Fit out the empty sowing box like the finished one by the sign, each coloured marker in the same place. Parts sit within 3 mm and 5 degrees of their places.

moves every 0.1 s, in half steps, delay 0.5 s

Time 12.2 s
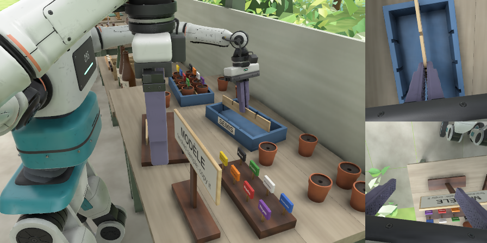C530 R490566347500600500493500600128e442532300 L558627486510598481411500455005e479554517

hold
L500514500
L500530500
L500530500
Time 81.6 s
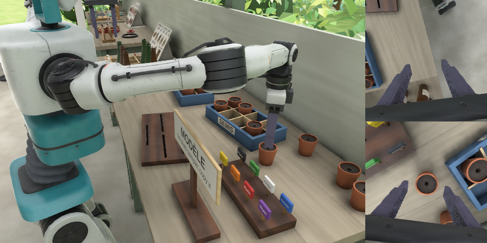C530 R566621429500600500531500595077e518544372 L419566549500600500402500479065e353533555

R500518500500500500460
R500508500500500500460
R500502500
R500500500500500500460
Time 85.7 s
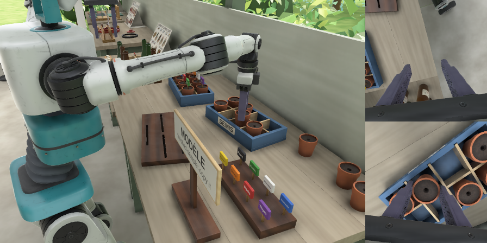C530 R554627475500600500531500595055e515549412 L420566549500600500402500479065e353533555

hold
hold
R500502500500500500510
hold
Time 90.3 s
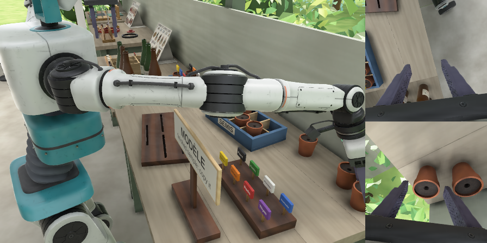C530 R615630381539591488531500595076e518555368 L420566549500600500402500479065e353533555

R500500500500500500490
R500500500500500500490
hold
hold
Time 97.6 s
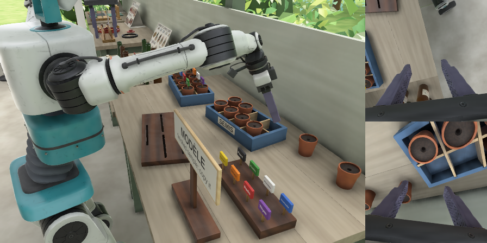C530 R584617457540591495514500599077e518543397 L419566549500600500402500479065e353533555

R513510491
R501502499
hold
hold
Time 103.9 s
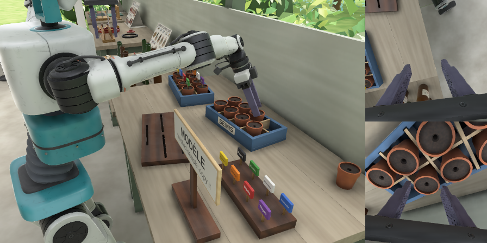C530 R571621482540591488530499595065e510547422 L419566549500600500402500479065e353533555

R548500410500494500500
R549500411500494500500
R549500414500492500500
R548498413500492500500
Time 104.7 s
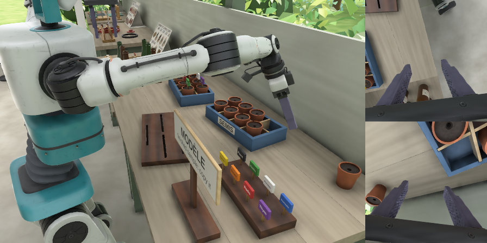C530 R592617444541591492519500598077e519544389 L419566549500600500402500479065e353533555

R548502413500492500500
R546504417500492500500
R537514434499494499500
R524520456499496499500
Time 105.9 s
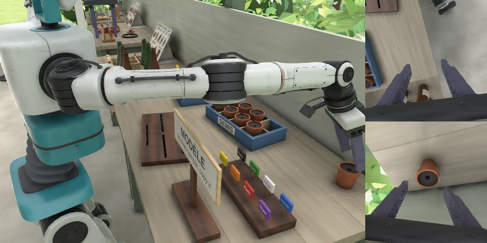C530 R616620401541591498505500600077e519551374 L419566549500600500402500479065e353533555

R500526500500500500460
R500512500500500500460
R500504500500500500460
R499502501500500500490
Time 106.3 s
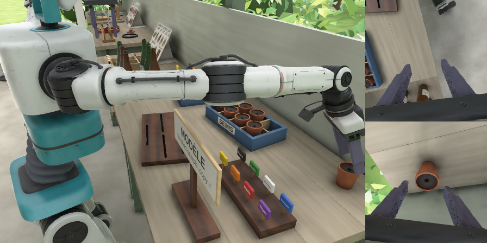C530 R616626401541591498505500600077e520554375 L420566549500600500402500479065e353533555

R499502501500500500490
R500502500500500500490
hold
hold
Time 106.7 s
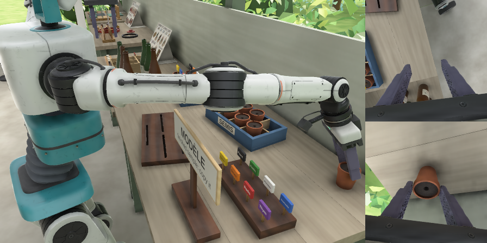C530 R616630401541591497506500600056e520556376 L419566549500600500402500479065e353533555

hold
R500490500
R498474504
R492446515501504499500
R482424530500506500500
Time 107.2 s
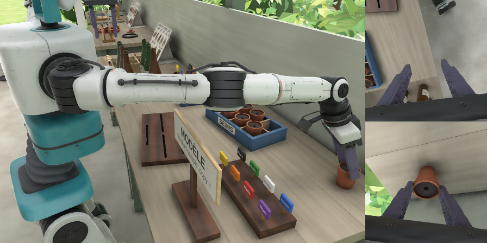C530 R616630401541591497506500600056e520556376 L419566549500600500402500479065e353533555

R468430554500508500500
R459450573500510500500
R454470583500510500500e499470525
R451480586501508501500e500470535
R451486586501508501500e498476540
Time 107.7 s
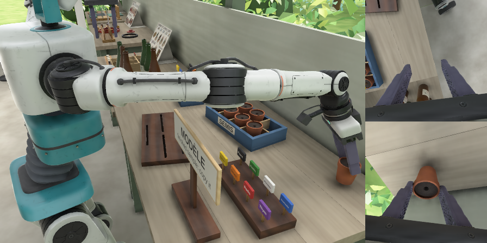C530 R615622404541591497507500600056e519550374 L420566549500600500402500479065e353533555

R450492587500508500500e500488544
R450498587500508500500e499492550
R451500589500508500500
R451498589501508501500
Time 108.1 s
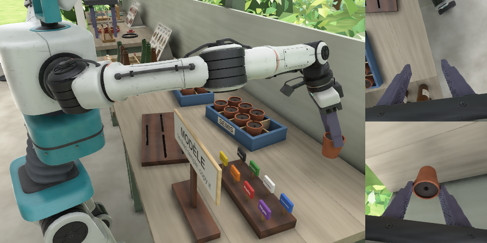C530 R605612420541591494514500599056e519543379 L420566549500600500402500479065e353533555

R450500587501508501500
R450502587500508500500
R453504584500508500500
R463512566500508500500
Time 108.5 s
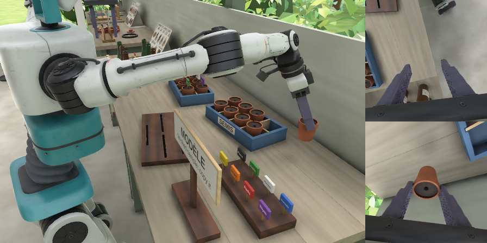C530 R594611440540591491521500598056e518540391 L420566549500600500402500479065e353533555

R474520543
R488514522501502499500
hold
R500500500
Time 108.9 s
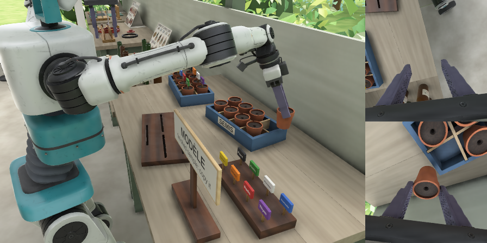C530 R583611459539591489527500596056e516541406 L420566549500600500402500479065e353533555

hold
R500502500
R500516500
R500534500
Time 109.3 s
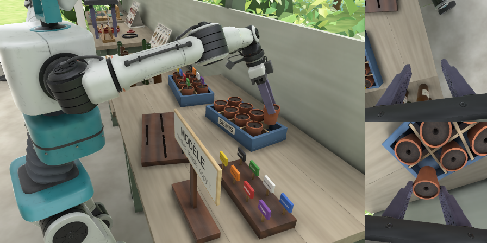C530 R578614468539591487531500595056e514543412 L420566549500600500402500479065e353533555

R501544499
R501544499
R499538499
R500526500
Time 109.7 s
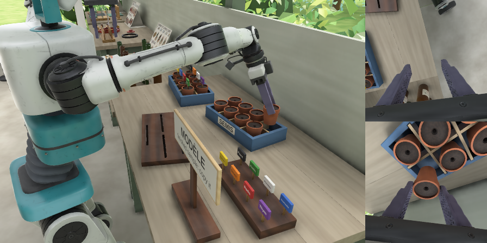C530 R578616468539591488531500595056e515543412 L419566549500600500402500479065e353533555

R500514500
R500506500
hold
hold
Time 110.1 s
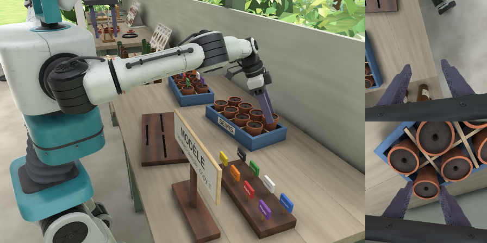C530 R578625467539591488531500595056e515548412 L420566549500600500402500479065e353533555

hold
R500502500499500501510
R500502500499500501509
hold
hold
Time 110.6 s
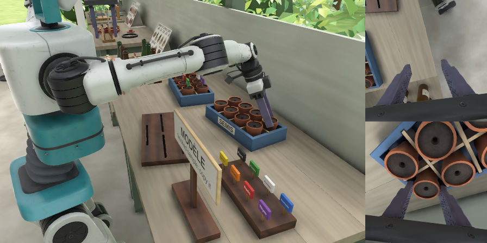C530 R578627467539591488531500595056e515549412 L419566549500600500402500479065e353533555

hold
hold
R500486500
R500462500
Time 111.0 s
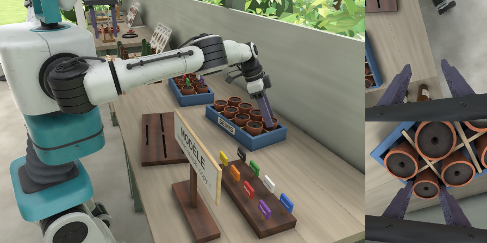C530 R578627467539591487531501595056e515549413 L419566549500600500402500479065e353533555

R489448485501494501490
R468452456500482506500
R453466432497474508500e514450394
R444482421497472511500e506460386
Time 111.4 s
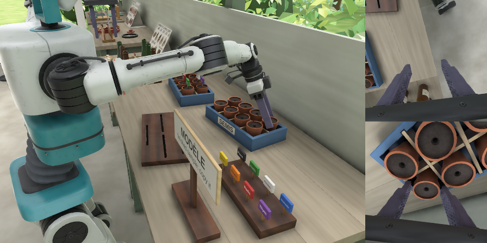C530 R578627467539591487531501595065e515549413 L420566549500600500402500479065e353533555

R440490417498472513500
R438494415498472513500
R437494414498472513500
R437494414500472511500
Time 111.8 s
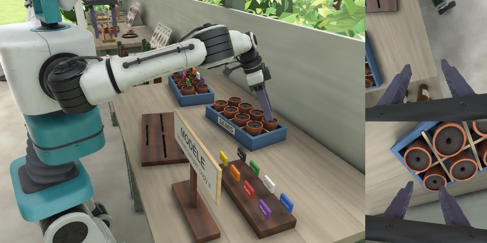C530 R572617459538592491519502598055e517539398 L420566549500600500402500479065e353533555

R438496415501472513500
R438498415499472514500e463518395
R445504426500474511500e463522412
R458516446500480508500e470526435
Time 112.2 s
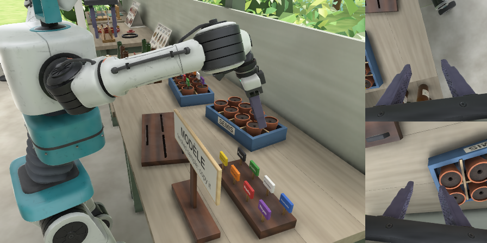C530 R559615440531595498497503600055e516536371 L419566549500600499402500479065e353533555

R475518466498488507500
R489510485498494504500
hold
hold
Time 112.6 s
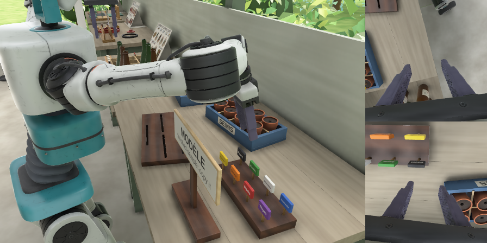C530 R546614423524597505476501597055e508541348 L419566548500600500402500479065e353533555

hold
R503524500500498500500
R504548502500494500500
R503550500
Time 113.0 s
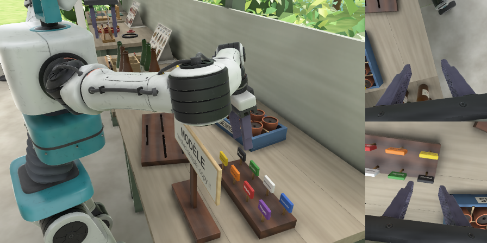C530 R542616418520598506470500595055e506543343 L419566549500600500402500479065e353533555

R500540500500500500460
R500526500500500500460
R500512500500500500460
R500504500
R500502500500500500461
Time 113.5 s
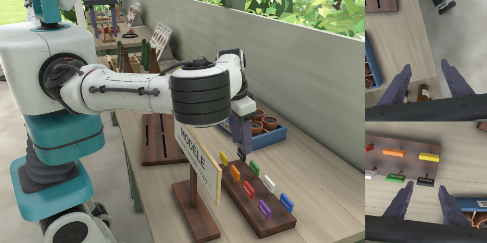C530 R543623418520598506467500595055e507545343 L419566549500600500402500479065e353533555

hold
hold
hold
hold
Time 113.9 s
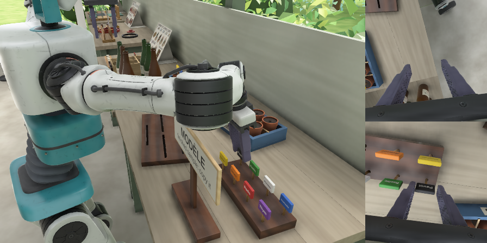C530 R543628418520598506468500595039e507546344 L419566549500600500402500479065e353533555

hold
hold
R500468500
R501438504
R511432530500496500500e508466523
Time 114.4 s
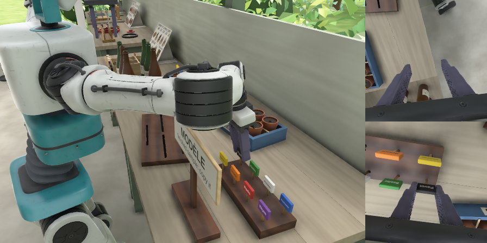C530 R543628418520598506468501595039e507546344 L419566549500600500402500479065e353533555

R526444558499494501500
R538458577499492501500
R542470584500492500500
R542472587501492499500
R540474588501492499500
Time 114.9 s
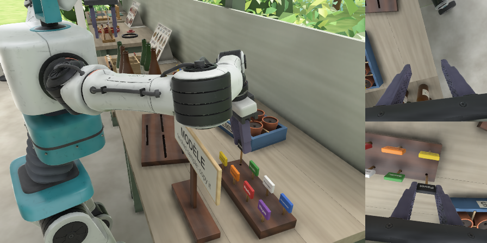C530 R544617421520598507466500594039e508543345 L419566548500600500402500479065e353533555

R542476587500492500500
R542480584500492500500e510490591
R533496568501494499500
R522508548501494499500
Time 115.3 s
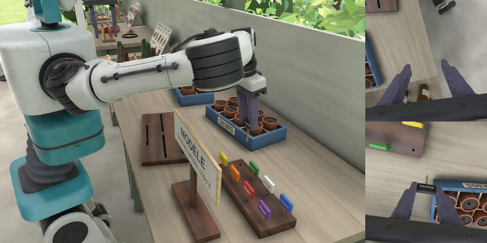C530 R553609439518598507461501592039e514536364 L420566549500600500402500479065e353533555

R513508523
hold
hold
hold
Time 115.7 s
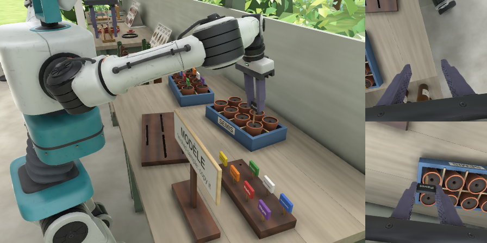C530 R561606457517598508456501590039e517535384 L419566549500600500402500479065e353533555

hold
hold
R501516499
R501530499500500497500
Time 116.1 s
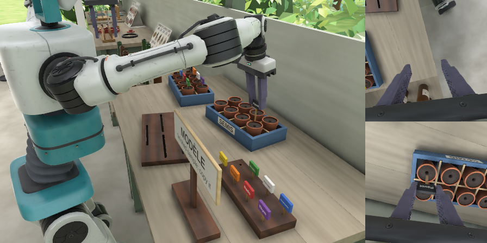C530 R562607460517598509454500589039e517536387 L419566549500600500402500479065e353533555

R500532500
R499528499
R500528500
R500528500
R500526500
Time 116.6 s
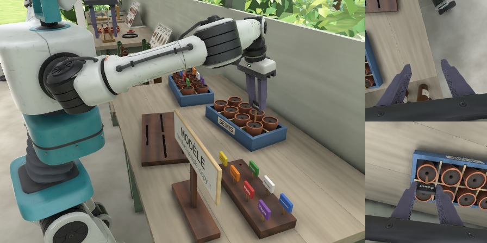C530 R563610460518598509454501589039e518537387 L419566549500600500402500479065e353533555

R500520500
R500510500
R500504500
hold
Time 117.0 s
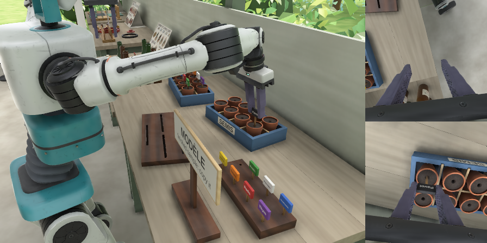C530 R563616460518598509454501589039e518540387 L419566549500600500402500479065e353533555

R500500500
R500500500500500500511
hold
hold
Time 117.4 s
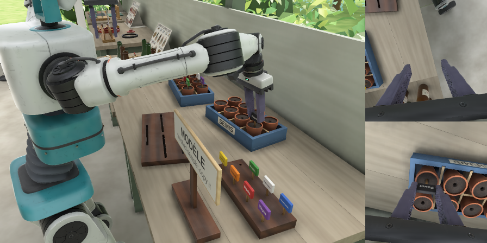C530 R563619460518598509454501589039e519541387 L419566549500600500402500479065e353533555

hold
R500494500
R500468500
R499444493501500501504
R495448462498502507500
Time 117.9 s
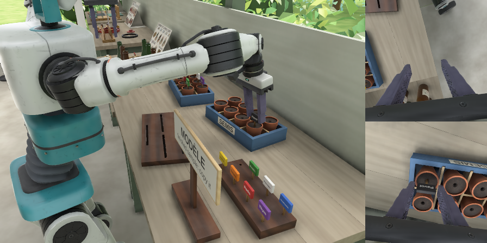C530 R563619460518598509454501589050e519541387 L419566549500600500402500479065e353533555

R489468423495504513500e494482449
R489488402495506515500
R487502395494506517500
R486508393494506517500
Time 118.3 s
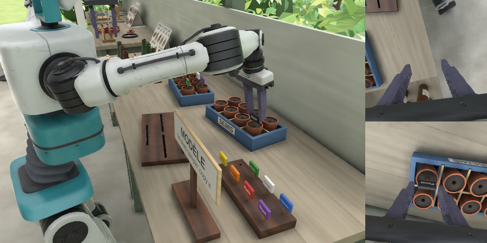C530 R563613459518598509454500589054e518538386 L420566549500600500402500479065e353533555

R486508393492506515500
R486508393492506515500
R486508393492506515500
R486508393492506515500
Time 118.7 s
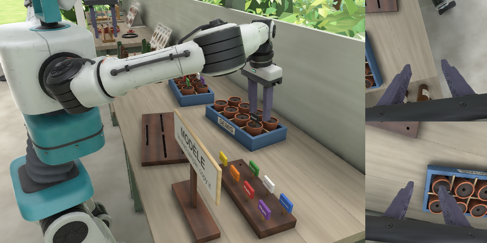C530 R560609439508600505458499591054e516537371 L419566548500600500402500479065e353533555

R487508395492506515500e478512450
R487510395492506515500e479510457
R487512398492506515500
R489520420492506512500
